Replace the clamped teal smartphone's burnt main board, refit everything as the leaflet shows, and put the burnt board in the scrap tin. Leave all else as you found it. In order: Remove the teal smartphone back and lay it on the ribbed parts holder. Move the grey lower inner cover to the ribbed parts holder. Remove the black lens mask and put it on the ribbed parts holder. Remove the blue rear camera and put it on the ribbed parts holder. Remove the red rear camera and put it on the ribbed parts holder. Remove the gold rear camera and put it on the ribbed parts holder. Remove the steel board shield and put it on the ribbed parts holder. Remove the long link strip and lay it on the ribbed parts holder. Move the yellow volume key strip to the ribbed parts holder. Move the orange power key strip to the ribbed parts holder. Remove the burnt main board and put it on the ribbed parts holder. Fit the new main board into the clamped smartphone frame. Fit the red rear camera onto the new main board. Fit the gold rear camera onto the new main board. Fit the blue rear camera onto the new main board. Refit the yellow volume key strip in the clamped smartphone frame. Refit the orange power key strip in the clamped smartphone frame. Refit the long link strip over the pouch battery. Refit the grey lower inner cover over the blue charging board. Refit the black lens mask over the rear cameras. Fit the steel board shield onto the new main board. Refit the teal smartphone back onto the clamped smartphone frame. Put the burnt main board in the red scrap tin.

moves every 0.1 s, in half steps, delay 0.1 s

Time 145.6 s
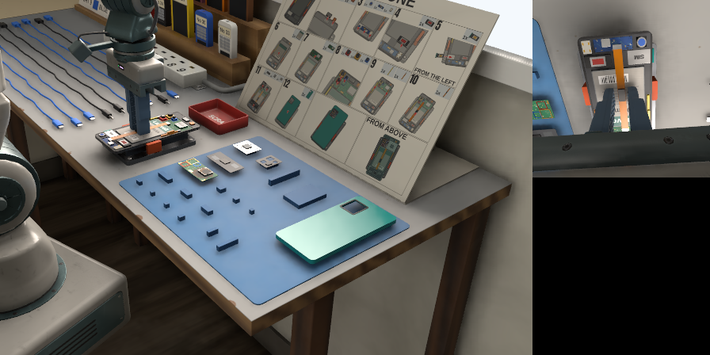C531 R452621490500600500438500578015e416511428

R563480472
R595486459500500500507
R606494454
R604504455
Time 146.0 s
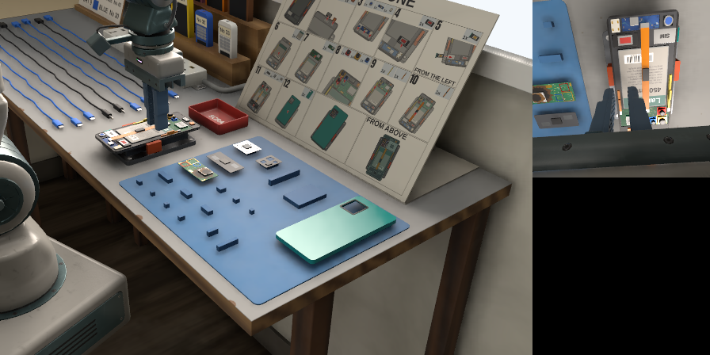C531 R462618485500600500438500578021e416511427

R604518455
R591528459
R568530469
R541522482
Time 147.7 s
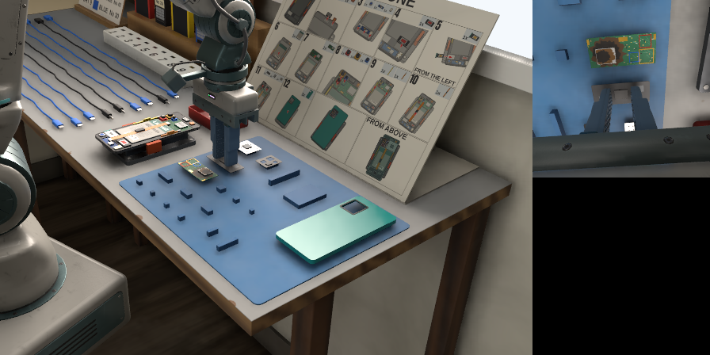C531 R488626474500600500437500578022e432513433

hold
R500500500500502500495
hold
R500500500500500500500
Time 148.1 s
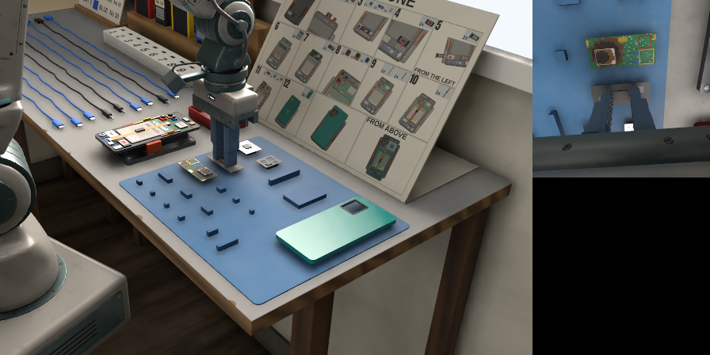C531 R488627474500600500437500578017e432513433

hold
R500498500500500500483
hold
hold
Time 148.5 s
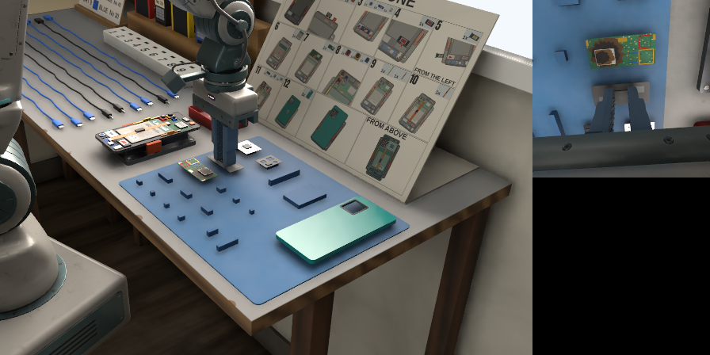C531 R488627474500600500438500578015e432513433

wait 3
R500496500
R500492500
R500484500
R497478499
R482472502
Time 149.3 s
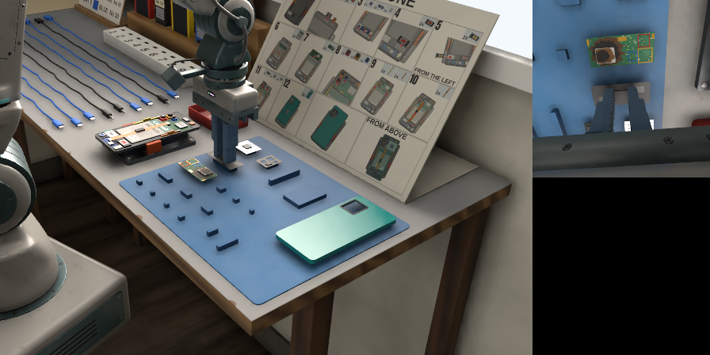C531 R488625474500600500438500578015e431513432

R461470507
R433468511
R413470514
R403480516
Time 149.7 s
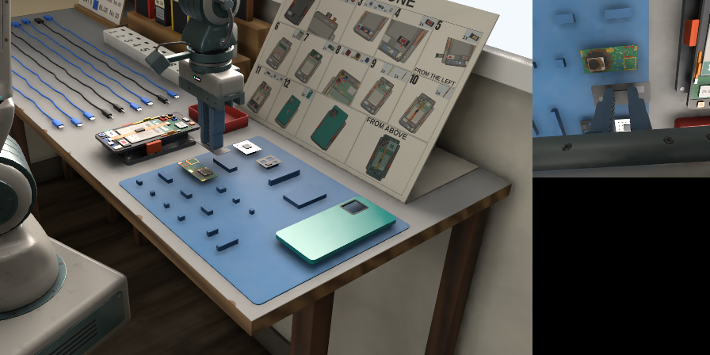C531 R480619476500600500438500578015e423512429

R400494519
R397502518
R398502517e447502478
R409504515
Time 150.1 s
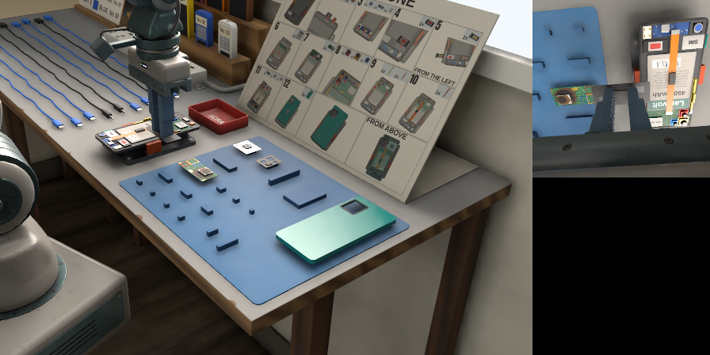C531 R460617479501600500438501578015e411511423

R424510512
R446510509501500502500
R466506506
R483502504
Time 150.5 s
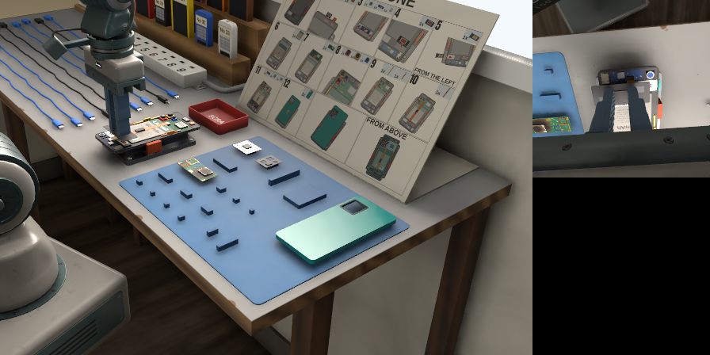C531 R444618482501600500438501578015e404512420

hold
hold
hold
hold
R502508499
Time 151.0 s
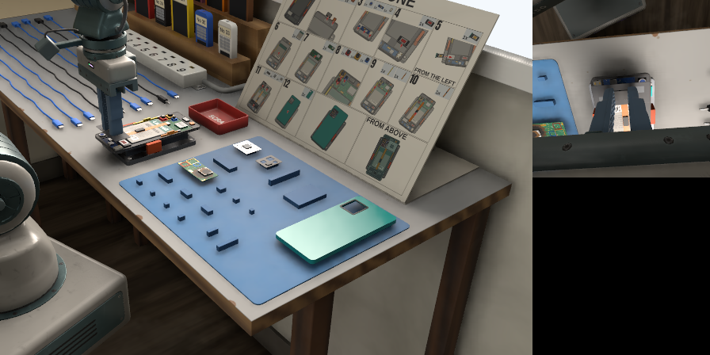C531 R442618482500600500438500578015e403512419

R502514499
R502514499
R500510500
R500510500
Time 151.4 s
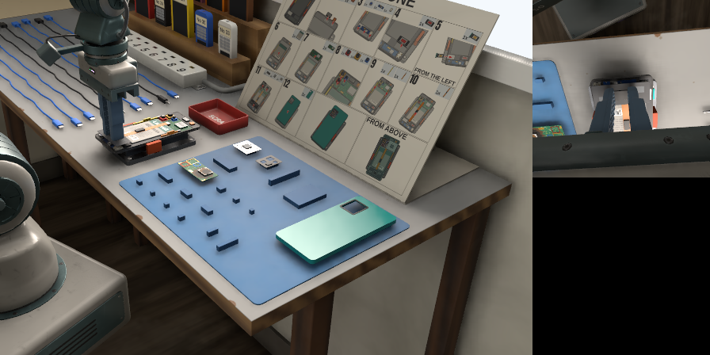C531 R442621482500600500438500578015e404512420

R500510500
R502512499
R502518499
hold
